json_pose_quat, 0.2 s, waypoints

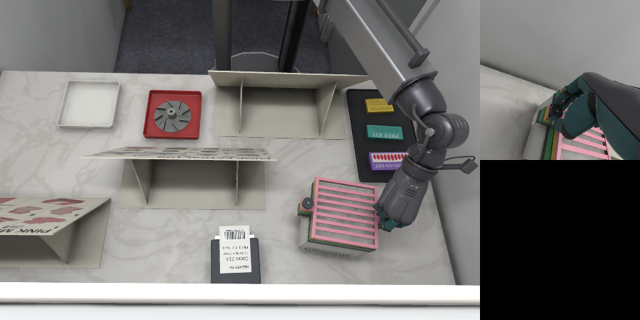R 872 201 184, 1 -1 -100, 91 -42 1, 18, tips 14 30 122, 24 63 123, 6 63 122, -8 28 65, -17 31 57. Base. Camera 1035 -163 902, -40 4 -92, 4 100 3
{"arm": {"position": [0.872, 0.201, 0.184], "rotation": [0.005, 0.842, 0.539, 0.002], "gripper": 0.018, "thumb": [0.014, 0.030, 0.122], "index": [0.024, 0.063, 0.123], "middle": [0.006, 0.063, 0.122], "ring": [-0.008, 0.028, 0.065], "little": [-0.017, 0.031, 0.057]}, "base": [0.000, 0.000, 0.000]}

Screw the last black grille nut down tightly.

{"arm": {"position": [0.872, 0.201, 0.183], "rotation": [0.005, 0.843, 0.539, 0.002], "thumb": [0.014, 0.029, 0.122], "index": [0.023, 0.064, 0.123], "middle": [0.007, 0.063, 0.122], "ring": [-0.008, 0.028, 0.066], "little": [-0.017, 0.030, 0.058]}}
